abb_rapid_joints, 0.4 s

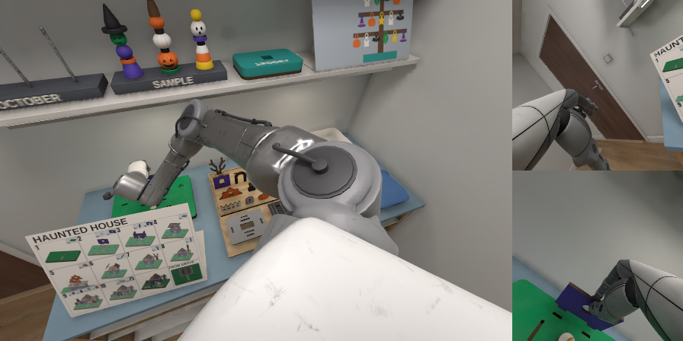R joints 71 36 -114 73 23 -69 134, 799 -283 925, 31 -24 -92, 73 -56 39, 0, tips 17 42 134, 18 58 135, 7 48 68, -12 47 60. L joints -11 52 -20 133 -7 -50 57, 521 356 1042, 46 0 -89, -89 0 -46, 104, tips 9 10 133, 25 -112 135, 6 -113 135, -11 -113 131. Torso joints 872. Base. Head -58 47. Camera 98 -66 1570, 36 -58 -73, -85 -53 0
T_ROB_R: MoveAbsJ [71.2,36.0,-114.3,72.9,23.5,-68.8,134.0], vmax, fine, tool0;
T_ROB_R: g_MoveTo 0.0;
T_ROB_R: Set_thumb [17.2,42.5,134.0];
T_ROB_R: Set_index [18.0,57.9,135.4];
T_ROB_R: Set_middle [7.2,48.5,68.1];
T_ROB_R: Set_ring [-11.6,47.0,60.1];
T_ROB_L: MoveAbsJ [-10.6,51.9,-19.5,132.6,-7.4,-49.7,57.3], vmax, fine, tool0;
T_ROB_L: g_MoveTo 103.7;
T_ROB_L: Set_thumb [8.8,9.9,133.1];
T_ROB_L: Set_index [24.9,-112.4,134.9];
T_ROB_L: Set_middle [6.5,-112.6,135.3];
T_ROB_L: Set_ring [-11.3,-113.1,131.3];
Set_torso [871.9];
Set_base [0.0,0.0,0.0];
Set_head [-58.1,47.0];

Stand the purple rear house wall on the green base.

T_ROB_R: MoveAbsJ [70.5,35.5,-114.3,71.7,22.8,-68.3,134.5], vmax, fine, tool0;
T_ROB_R: g_MoveTo 0.1;
T_ROB_R: Set_thumb [21.1,73.7,118.9];
T_ROB_R: Set_index [24.0,27.7,119.0];
T_ROB_R: Set_middle [7.1,47.9,68.4];
T_ROB_R: Set_ring [-11.1,46.4,60.2];
T_ROB_L: MoveAbsJ [-10.6,51.8,-19.5,132.5,-7.4,-49.6,57.3], vmax, fine, tool0;
